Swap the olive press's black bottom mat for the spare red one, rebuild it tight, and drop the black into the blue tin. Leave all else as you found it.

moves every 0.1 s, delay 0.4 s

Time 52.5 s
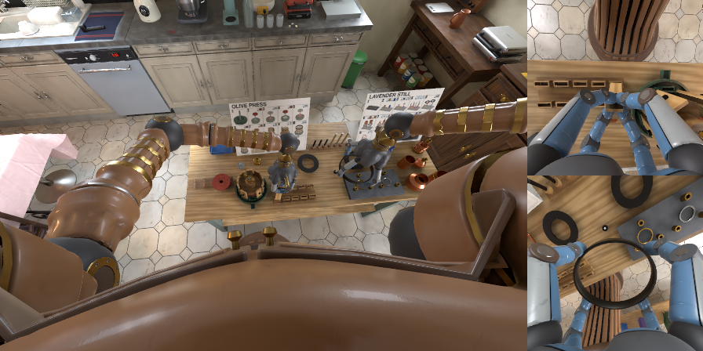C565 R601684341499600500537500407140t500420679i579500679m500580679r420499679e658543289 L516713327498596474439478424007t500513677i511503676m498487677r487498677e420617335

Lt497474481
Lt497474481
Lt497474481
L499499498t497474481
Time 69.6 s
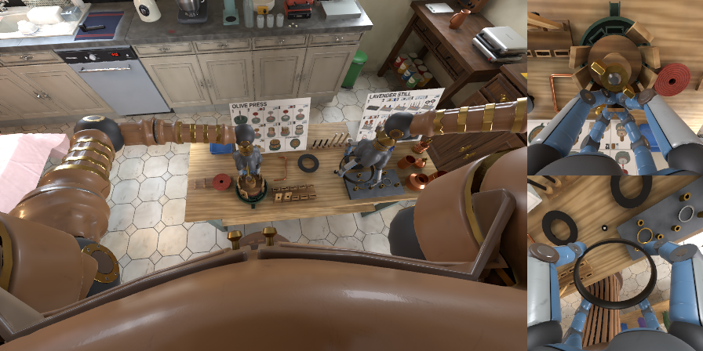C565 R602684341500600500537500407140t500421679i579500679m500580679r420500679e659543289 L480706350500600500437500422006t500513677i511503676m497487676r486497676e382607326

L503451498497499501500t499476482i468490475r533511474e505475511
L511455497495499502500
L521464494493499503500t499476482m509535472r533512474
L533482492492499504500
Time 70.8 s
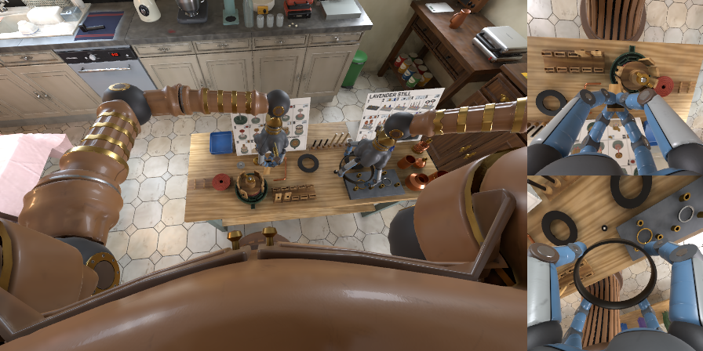C565 R601684341500600500537500407140t500421679i579500679m500580679r420500679e658543289 L504679344491597479440478423006t500513676i511503676m497487676r486497676e405594341

Ri466504495m500464496 L506542498499500500500t498475482e518521493
L501531499t498475482i468485475m512535472r533517474e510516494
L499519498t498475482e505510496
L498508499t498475482r533518474
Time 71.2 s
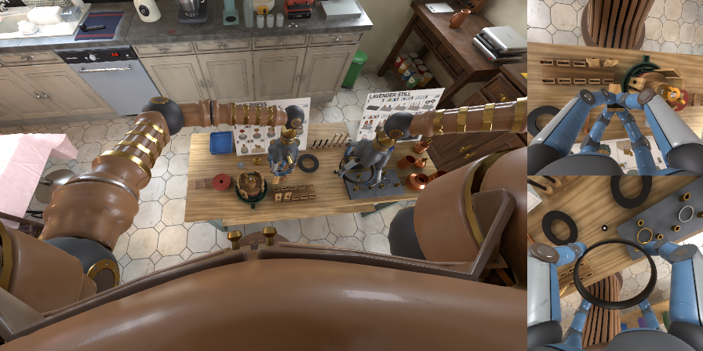C565 R601684341500600500537500407140t500421679i579500679m500580679r420500679e658543289 L515697341487594468443467425006t500513676i511502676m497487676r486498676e424605341

Lt498475482i468484475r533518473
Lt498475482m513535472
Lt498475481r533519473
Lt498475481i468483474m514534472
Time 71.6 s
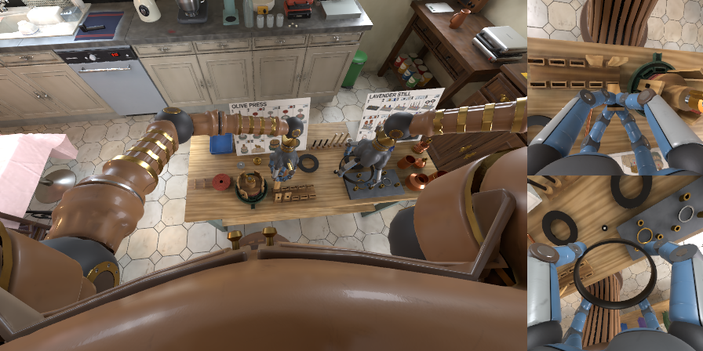C565 R601684341500600500537500407140t500421679i579500679m500580679r420500679e658543289 L516710341487594467443466425005t500512676i511502676m497487676r486498676e429612338

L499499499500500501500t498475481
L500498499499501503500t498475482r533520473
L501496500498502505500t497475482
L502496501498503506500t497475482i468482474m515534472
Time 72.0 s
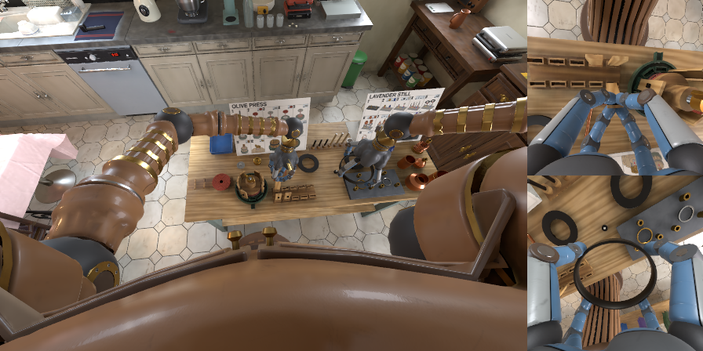C565 R601684341500600500537500407140t500421679i579500679m500580679r420500679e658543289 L516710341487594468443467425005t500513676i511502676m497488676r486498676e428612338

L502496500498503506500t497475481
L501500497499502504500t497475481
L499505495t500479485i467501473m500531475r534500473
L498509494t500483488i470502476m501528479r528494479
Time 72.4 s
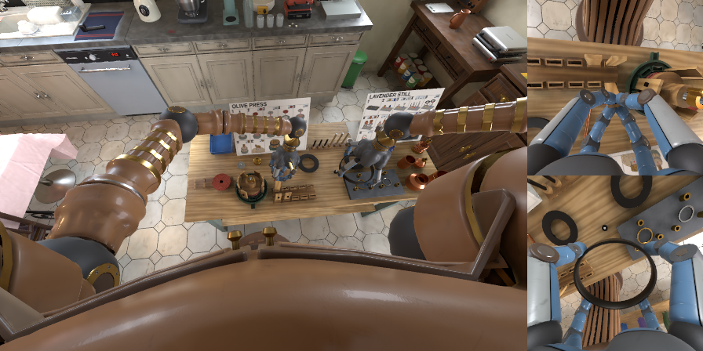C565 R601684341500600500537500407140t500421679i579500679m500580679r420500679e659543289 L516709342481592466444462427005t500512676i511502676m497487676r486498676e432611339

L499510495t500486491i475502481m503521485r524494483
L500505499t500510505i502502504m503489506r493496504
L502500503
L502499502i500502503
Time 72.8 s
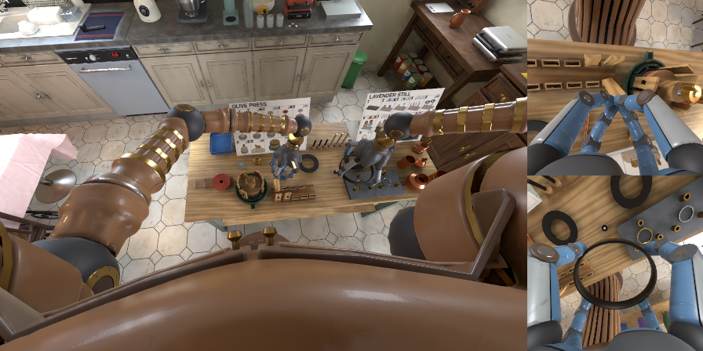C565 R601684341500600500537500407140t500421679i579500679m500580679r420500679e658543289 L517708342476591466444458429000t500508674i509498675m497493673r488504675e438610340

Li496500500
Li495500500
Ri466503495r536505495 Lt500490495i485500491m501514493r514500493
Lt500499500i498500500m501500500r501500500
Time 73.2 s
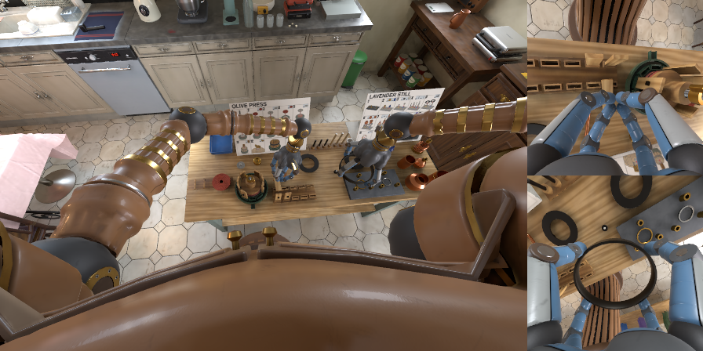C565 R601684341500600500537500407140t500421679i579500679m500580679r420500679e658543289 L517711342476591465444458429012t500517678i511500679m499485677r483501678e439612339

L499497498t500497501i500500501m501503501r502500501
L498494498500500499500r499500503
L494493497502500496500t500495500m500505500r502500501
L490493496503500493500t500494499m500506499r504500500
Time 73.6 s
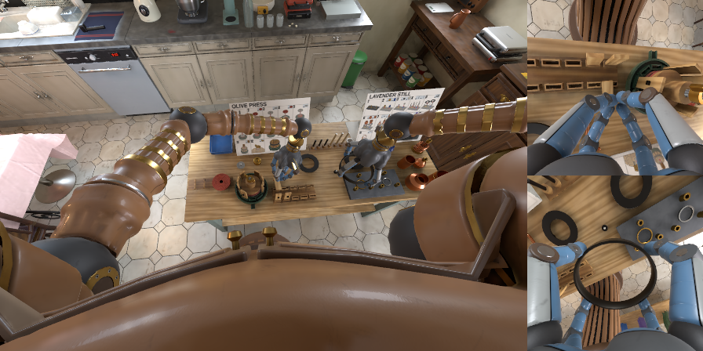C565 R601684341500600500537500407140t500421679i579500679m500580679r420500679e658543289 L517711342476591466444458429009t500515677i505500677m499486677r487500676e439612339

L492495497t500493499m500507499r505500500
L497498499499500500500t500493499m501508499r505500500
L503500500498500504500t500492499m501509498r506500500
L505501501498500506500t500494497i495501497m501508496r505500498
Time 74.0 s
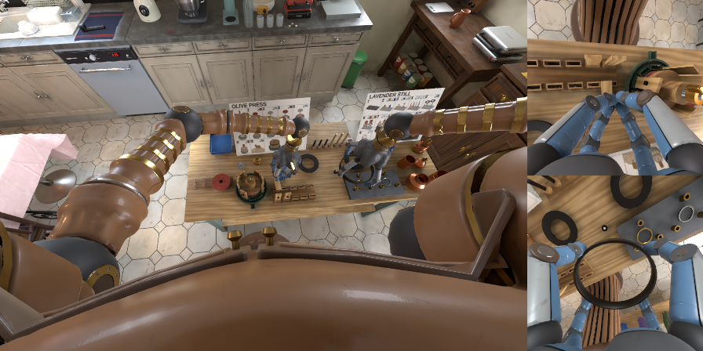C565 R601684341500600500537500407140t500421679i579500679m500580679r420500679e658543289 L516709342480592468442462428010t500515680i507500680m500485680r486500679e435611339

L503500500499500505500t500492496i493501496m501512494r508500496
L500499499i494501497m501511495r507500496
Lt500492496i493501496m500512494r508500496
Lm500511494
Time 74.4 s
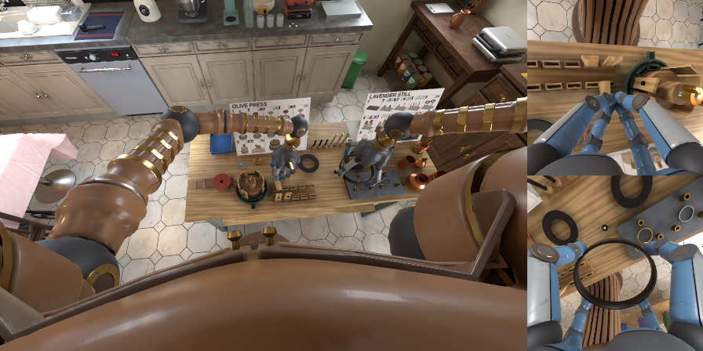C565 R601684341500600500537500407140t500421679i579500679m500580679r420500679e659543289 L516708342479592466443460428006t500512682i508499680m499486682r489500681e434611339

Li494502496
Lt500493496
L500500499500499500500t500494496i496502497m500509495r506500496
L499500500501496500500t500506499i508501500m500497498r494500499
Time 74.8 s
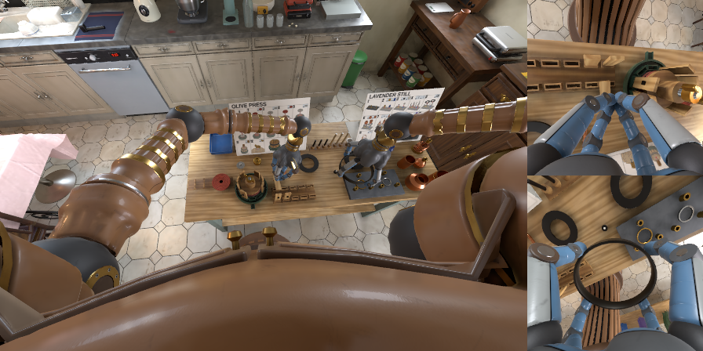C565 R601684341500600500537500407140t500421679i579500679m500580679r420500679e658543289 L516708342476591466444458429005t500512681i508499680m499487682r490500680e437611339

L498499502502492501500t500521500i529501503m499475501r477500500
L498500504504488502500t500531500i531501501m499471500r471499501
L498501505504484502500t500522499i528500499m500474498r473499500e496499500
L497501505504483502500t500513498r484500499
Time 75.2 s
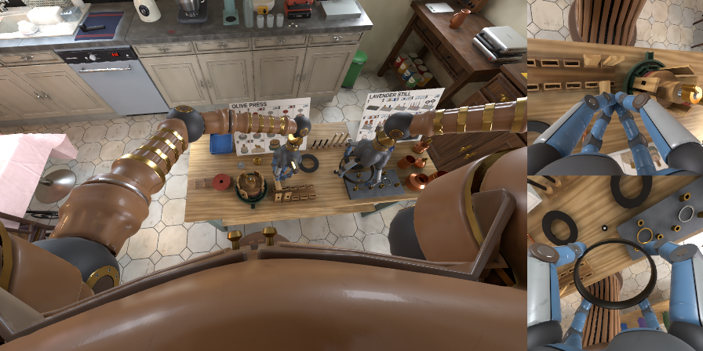C565 R601684341500600500537500407140t500421679i579500679m500580679r420500679e658543289 L516708342476591466445458428006t500512681i508499679m499487682r490500680e437611339

L497501505504483502500
L498502504504483502500t500502499i503500500m501498500
L498502504504483502500
L498503504503483502500t500499500i499500500
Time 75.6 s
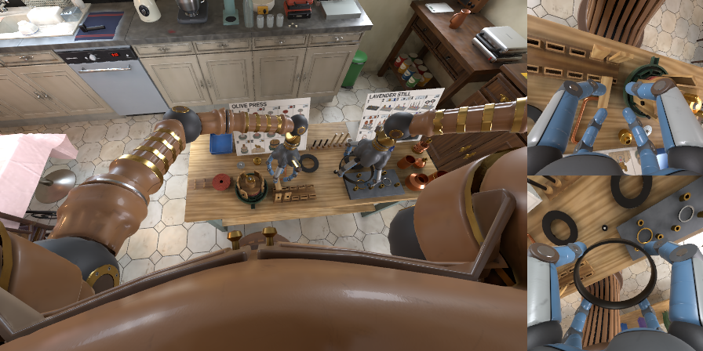C565 R601684341500600500537500407140t500421679i579500679m500580679r420500679e658543289 L516709344480592466462461416061t500541680i539500679m498460680r462499679e435612339

L498503504503483502500e497503499
L498504503503483502500e498502500
L498504503503483502500
L498504502502483502500
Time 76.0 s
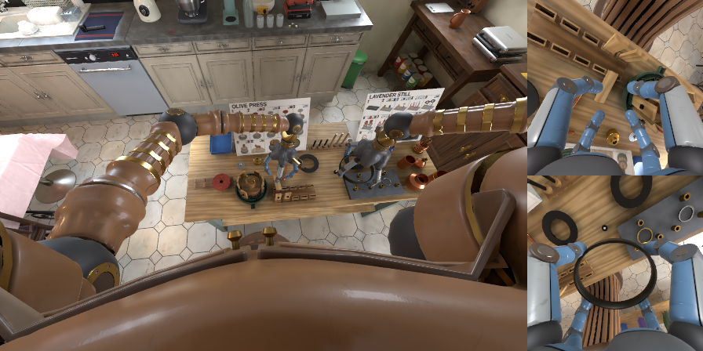C565 R601684341500600500537500407140t500421679i579500679m500580679r420500679e658543289 L516710347486593467487465407067t500543679i543500679m499457679r457500679e431613338

L498504502502483502500
L498505502502483502500
L498506501502483502500
L498506500502483502500e496505497
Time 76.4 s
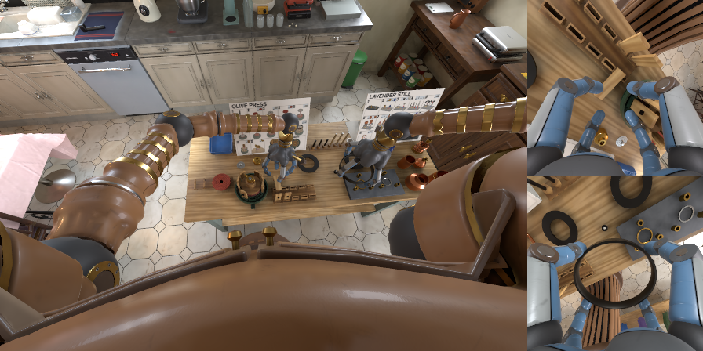C565 R601684341500600500537500407140t500421679i579500679m500580679r420500679e658543289 L515712349491594467514469406066t500543679i543500679m499457679r457500679e428614337

L499505500501483502500e496504497
L499505501501483502500e496506496
L498506500501483502500e495507495
L498506500501483502500e495507495
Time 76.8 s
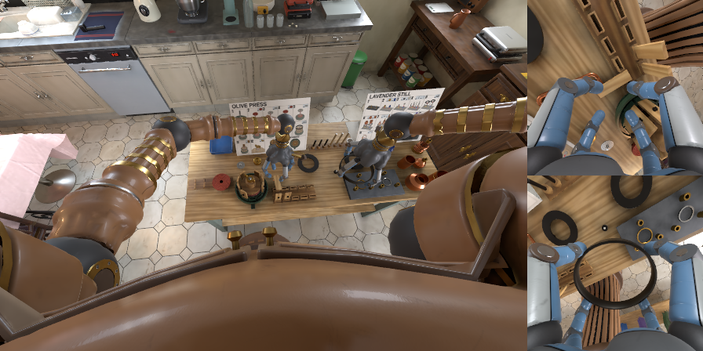C565 R601684341500600500537500407140t500421679i579500679m500580679r420500679e658543289 L515715350496595468539472412066t500543679i543500679m499457679r457500679e425618335

L498506499500483501500e495508495
L499506499500484501500
L499507499500486501500
L499509499500491501500
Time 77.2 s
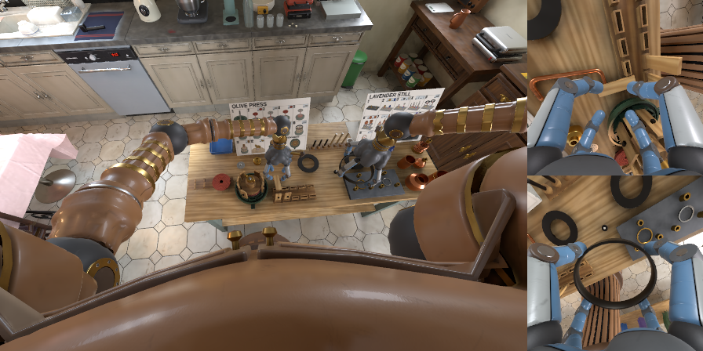C565 R601684341500600500537500407140t500421679i579500679m500580679r420500679e658543289 L515718351501595469562475426066t500543679i542500679m499457679r457500679e422620334

L499508499500496500500
hold
L499500499501500500500
hold
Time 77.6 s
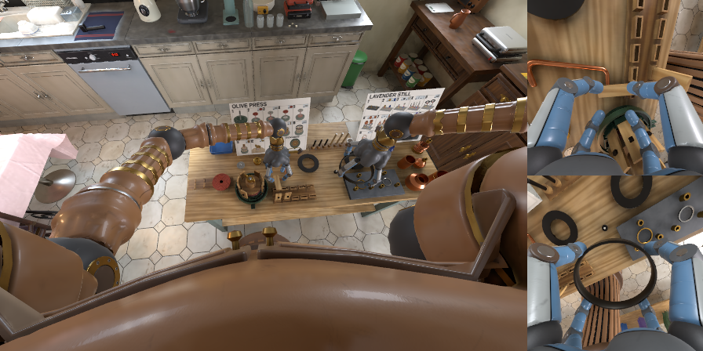C565 R601684341500600500537500407140t500421679i579500679m500580679r420500679e659543289 L515721351506595469578476442066t500543679i542500679m499457679r457500679e419624331

hold
L499503498500500502500
L500508497500501504500
L501513495501502505500
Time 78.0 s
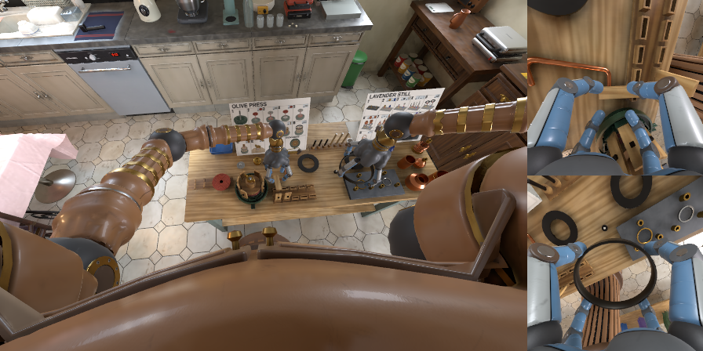C565 R601684341500600500537500407140t500421679i579500679m500580679r420500679e659543289 L515723351507595470579476443066t500543679i542500679m499457679r457500679e419625330

L500516495501502505500
L499516494501501504500
L498514495e511502500
L499510496
